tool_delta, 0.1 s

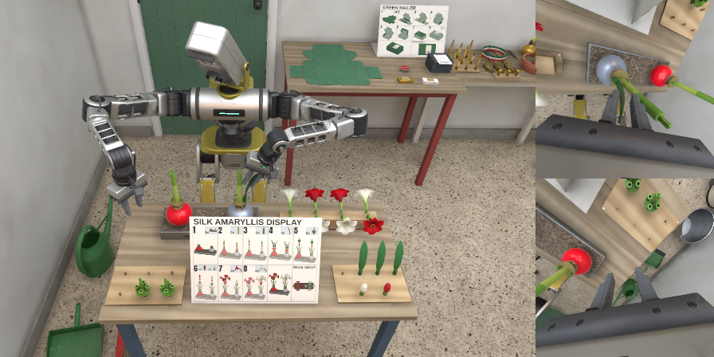R -403 996 915, 0 100 0, -59 0 -81, 36. L -36 1013 1062, -44 90 0, -90 -44 -3, 20. Base. Camera 1254, 2 68 73, 100 -3 0

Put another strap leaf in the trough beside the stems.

R500500500 L500500487500500500500 B500500500
